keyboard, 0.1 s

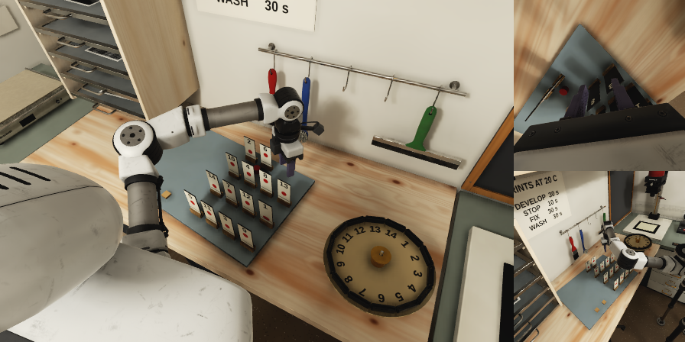R 51 693 646, 0 100 0, 34 0 -94, 44. Base. Camera 844, -4 74 67, 100 5 0

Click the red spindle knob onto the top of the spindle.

> a21 f2 w17 q8
